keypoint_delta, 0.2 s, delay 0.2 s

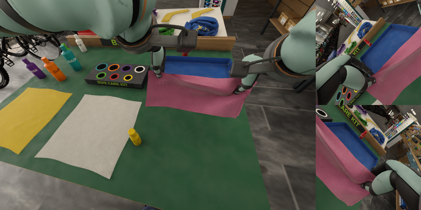R 174 225 206, 0 100 0, 21 0 98, 0, tips 14 37 102, 19 46 105, 6 44 104. L -14 192 247, 0 100 0, -21 0 -98, 0, tips 15 -37 102, 18 -48 105, 4 -47 104. Base. Camera 359, -7 79 61, 100 9 0

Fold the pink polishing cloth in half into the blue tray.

Rt503528482i497478488m499490495 L500500500t503472483i498524488m500509495 B500500500
